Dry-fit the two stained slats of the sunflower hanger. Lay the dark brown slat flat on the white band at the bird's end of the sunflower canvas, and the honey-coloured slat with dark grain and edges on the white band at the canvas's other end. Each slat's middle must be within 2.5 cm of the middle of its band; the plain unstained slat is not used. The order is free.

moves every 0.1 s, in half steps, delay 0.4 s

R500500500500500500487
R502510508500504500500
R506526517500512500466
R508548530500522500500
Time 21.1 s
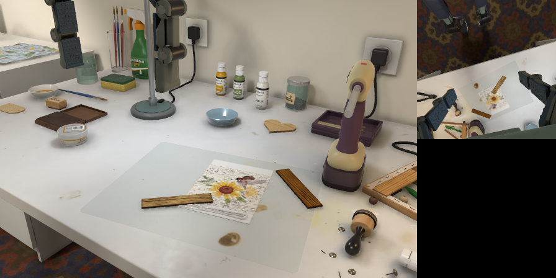C526 R478531351500600500419500559138e448411285

R510566541500530500463
R512574549500536500500
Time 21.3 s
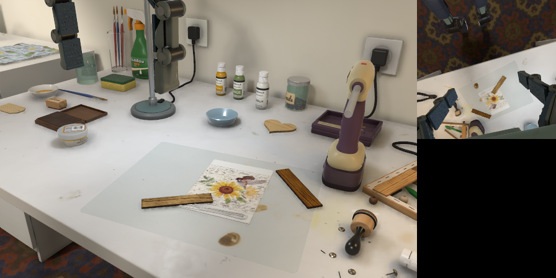C526 R478531351500600500419500559132e448411285

R514578550500536500460
R512578549503536499468
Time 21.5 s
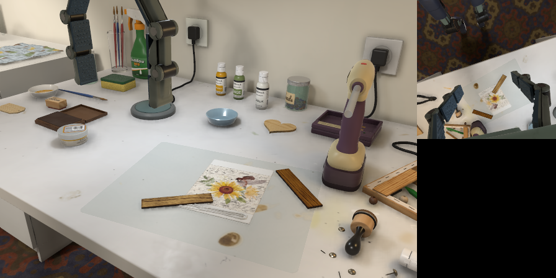C526 R479535353500600500423500564106e450412288

R511578551503536499466
R514578550501538498500
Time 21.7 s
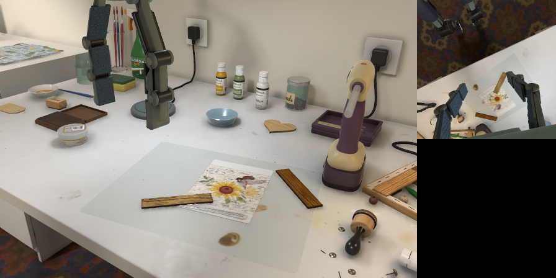C526 R480543358500600499431501573091e453415294

R512576549501536498500
R512574549503536499500
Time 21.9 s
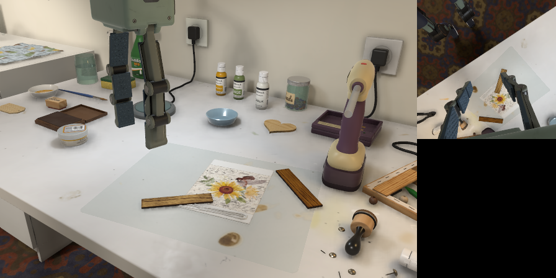C526 R482551363499600499442501581064e455421303

R512574549503536499500
R510564541503530499500
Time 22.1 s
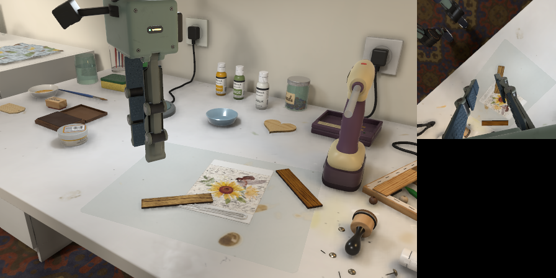C526 R483560369499600499454501589037e457427310

R508546530503522499500
R506526517503512499500
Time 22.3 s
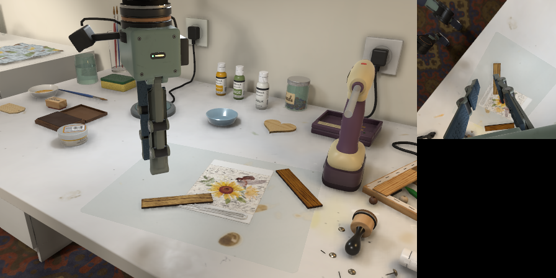C526 R485568374500600499466501594037e458433317

R502510508500504500500
hold
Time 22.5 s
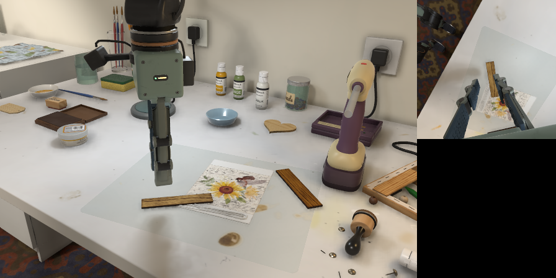C526 R486576379500600499479501598037e459441324

hold
R499504497
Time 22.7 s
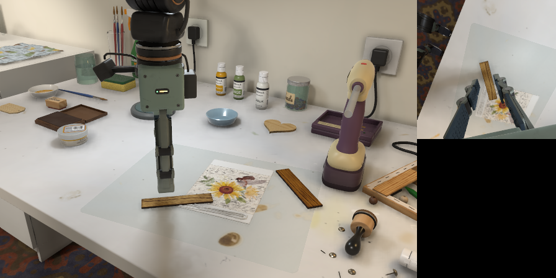C526 R487581382500600500486500599037e460446327

R495520497
R493538496
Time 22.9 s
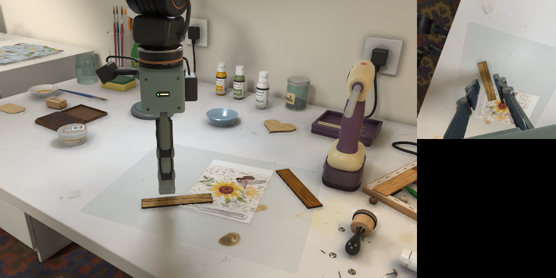C526 R487581383500600500487500599037e460448328

R493544496
R497538498
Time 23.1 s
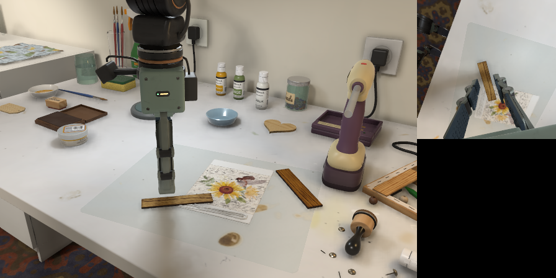C526 R487581383500600500487500599037e460448329

R498526499
R500514500
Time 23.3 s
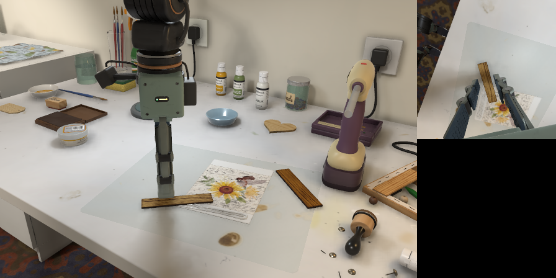C526 R486584382500600500487500599037e460448329

R500516500500502500500
hold
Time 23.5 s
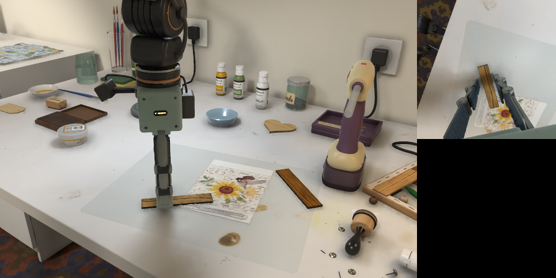C526 R486589382500600499487501599037e460451331

hold
R498510499
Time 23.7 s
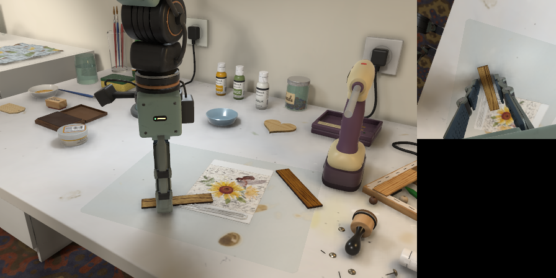C526 R486590382500600500487500599037e460453331

R498506499500500500490
R500504500500500500490
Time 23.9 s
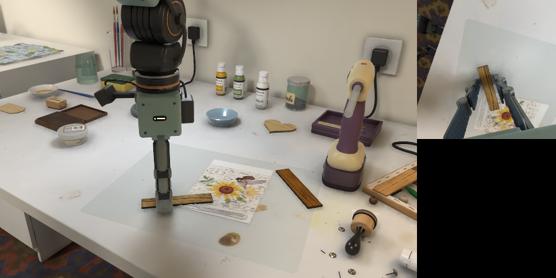C526 R486590382500600500488500599037e460453331

R500504500500500500490
hold
hold
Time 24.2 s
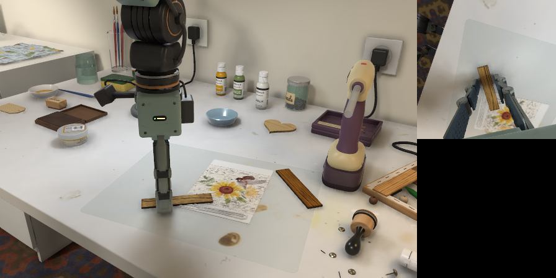C526 R486590382500600500487500599037e460453331

R500504500500500500490
R500504500500500500490
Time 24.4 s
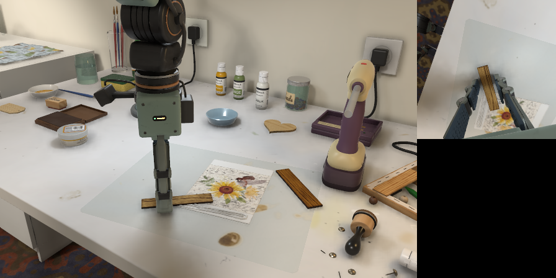C526 R486590382500600500487500599037e460453331

hold
hold
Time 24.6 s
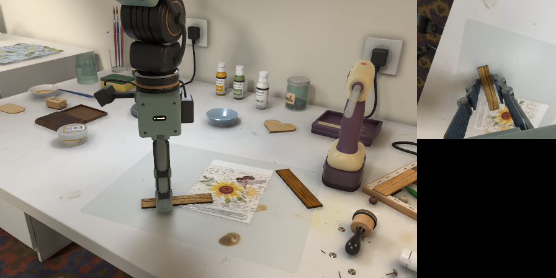C526 R486590382500600500487500599031e460453331

hold
R498500499500500500504
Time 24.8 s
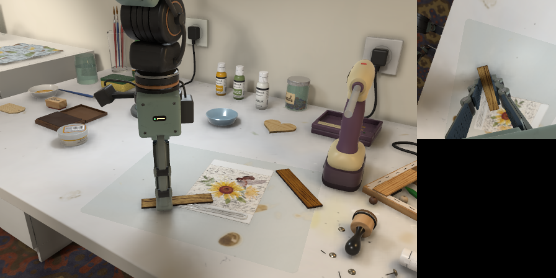C526 R486590382500600500487500599025e460453331

R498488499
R500474500
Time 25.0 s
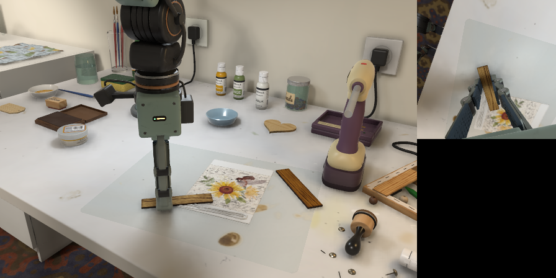C526 R486590382500600500487500599024e460453331

R503462499
R502464501
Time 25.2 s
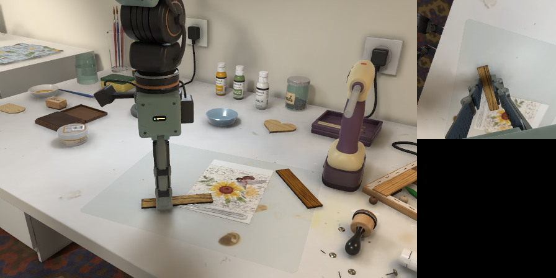C526 R486590382500600500487500599024e460453331

R500478500
hold
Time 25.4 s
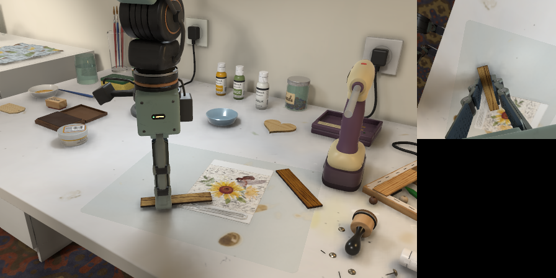C526 R486588382500600500487500599024e460452331

hold
hold
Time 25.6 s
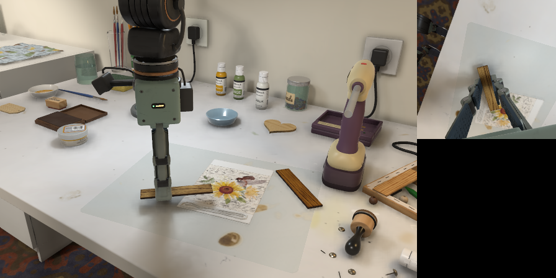C526 R486584382500600500487500599024e459449330

R514500497500512500500
R527500493500524500500
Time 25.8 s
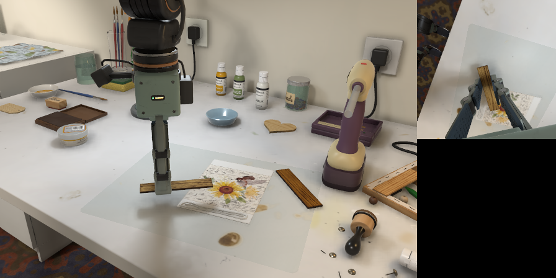C526 R486582382500600500487500599024e459447329

R536500491502530501500
R537502492502530501500
R539504493500530500500
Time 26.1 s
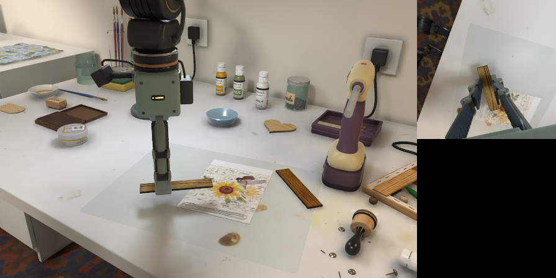C526 R486582382500600500487500599024e459447329

R537508492498532499500
R535514493500532500500
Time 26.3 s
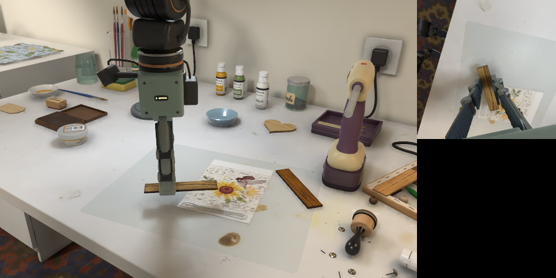C526 R489582381500600500496500600024e459448329

R529522494500530500500
R518526497500522500500
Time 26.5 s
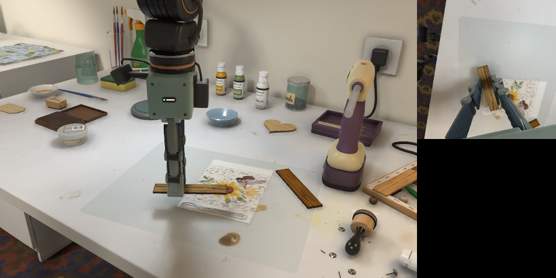C526 R493582380500600500507500600024e461448328

R507526500501514498500
R503518499501508498500
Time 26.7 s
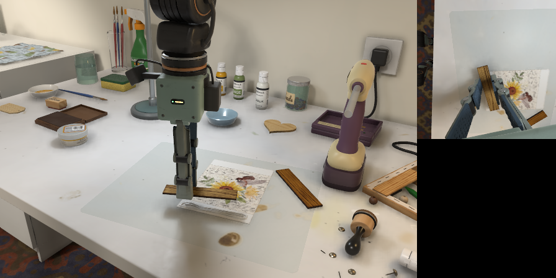C526 R497583379500600500519500598024e462450329

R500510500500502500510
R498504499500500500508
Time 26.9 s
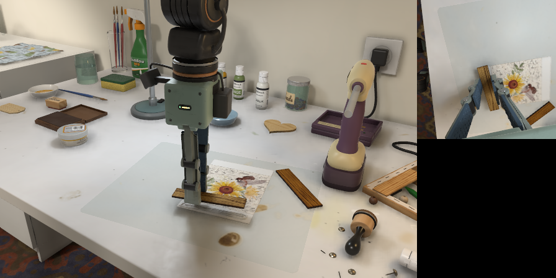C526 R500585379500600500531500595024e464452330

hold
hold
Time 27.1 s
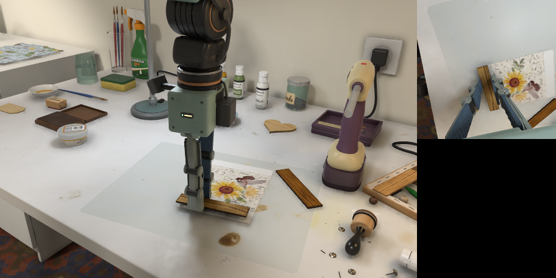C526 R501588379500600500536500593024e464454331

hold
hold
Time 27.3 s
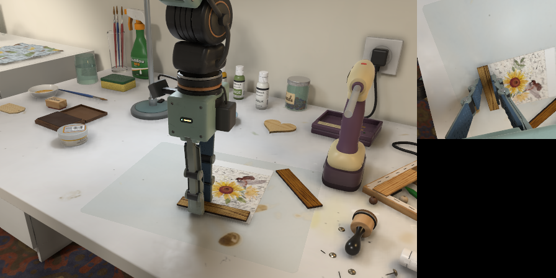C526 R501589379500600500537500593027e464455331

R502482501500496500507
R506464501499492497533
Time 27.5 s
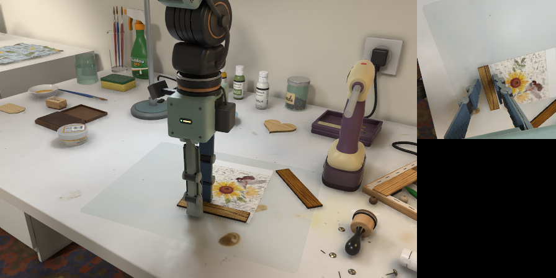C526 R501589378500600500537500593032e464455331

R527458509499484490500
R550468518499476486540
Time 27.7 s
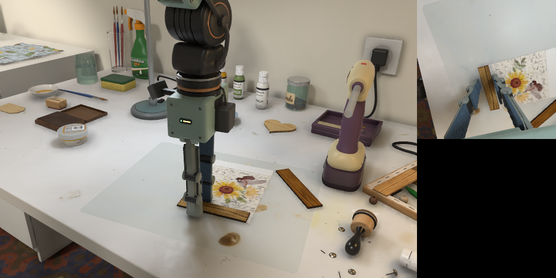C526 R501589378500600500537500593032e464455331

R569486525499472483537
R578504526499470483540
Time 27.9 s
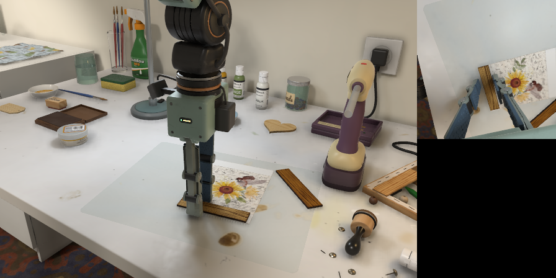C526 R501588379500600500536500593034e464454331

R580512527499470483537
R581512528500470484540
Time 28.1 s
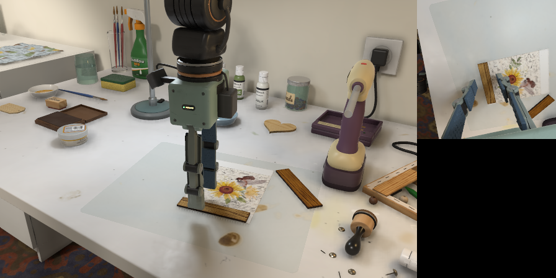C526 R503583379504600500531499595056e463452330

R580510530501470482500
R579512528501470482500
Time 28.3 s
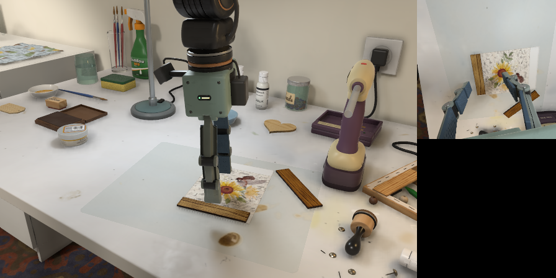C526 R511581382510600500521498598084e463453330

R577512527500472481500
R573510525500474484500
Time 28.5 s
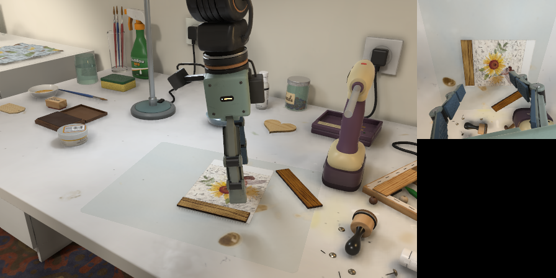C526 R519583385515599501509498600112e466457332

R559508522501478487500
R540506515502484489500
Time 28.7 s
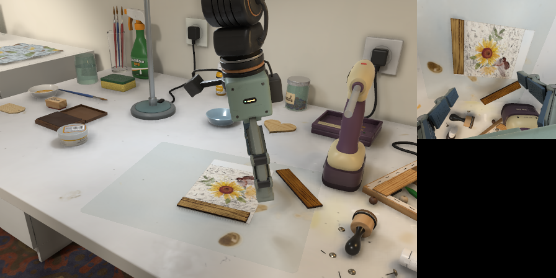C526 R528584388521598503498498600138e469462332

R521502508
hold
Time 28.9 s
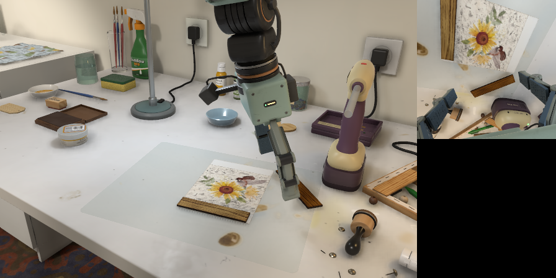C526 R537585391527596505487499599138e471466333

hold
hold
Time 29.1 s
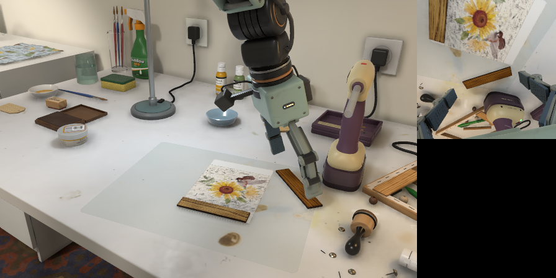C526 R543586393531595507478500598138e474470333

hold
hold
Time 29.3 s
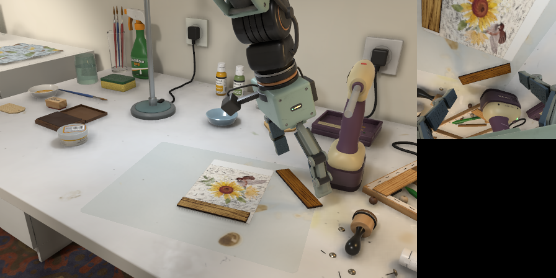C526 R546587394533594508475500597138e475472333

R497514501
R496526500
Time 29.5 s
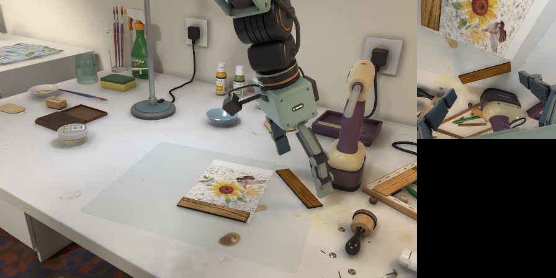C526 R546586394533594509475500597138e475472333

R496530500
R497524501
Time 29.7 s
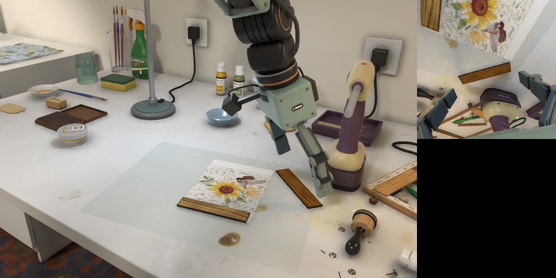C526 R546586394533594509475500597138e475472333

R498518499
R500512500
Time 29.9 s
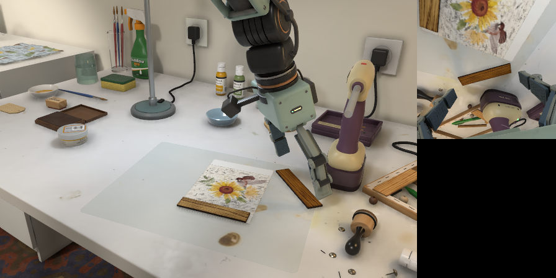C526 R546588394533594509475500597138e475472333

hold
hold
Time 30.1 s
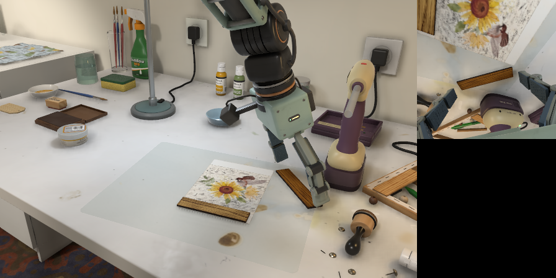C526 R545591394533594509475500597138e475474333

R501500498500498500479
hold
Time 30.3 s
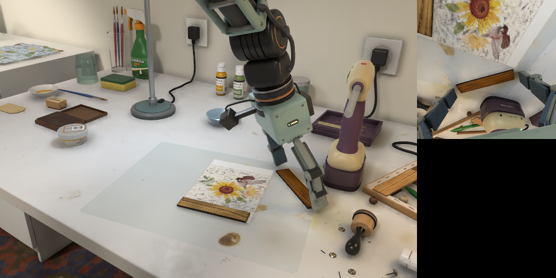C526 R545593394533594509475500597138e475476334

R500500500500500500500
hold
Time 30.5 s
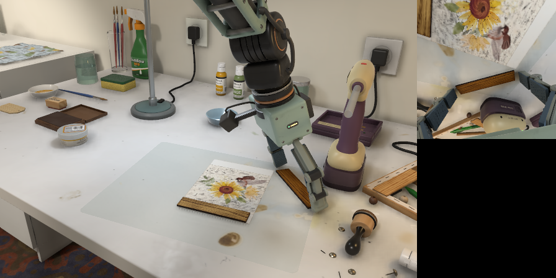C526 R545594394533594509475500597138e475476334

hold
hold
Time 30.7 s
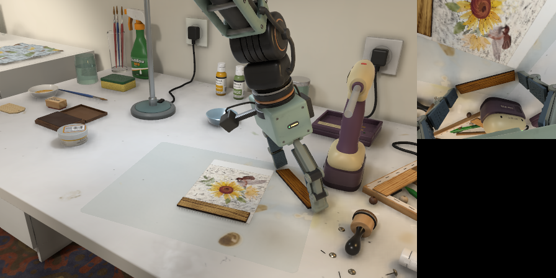C526 R545593393533594509474500597132e475476334

R499506502
R499492502
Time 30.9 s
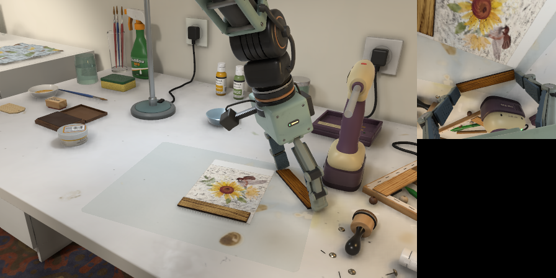C526 R545593393533594509474500597125e475476334

R499478502
R502464501
R502462501500500500490
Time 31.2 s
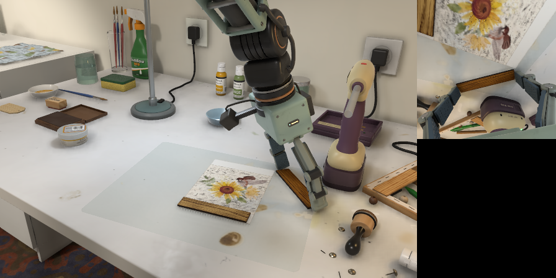C526 R545593393533594509474500597125e475476334

R500476500
hold
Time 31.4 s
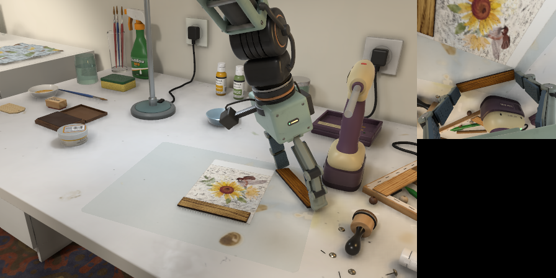C526 R545592394533594509474500597125e475475334

hold
hold
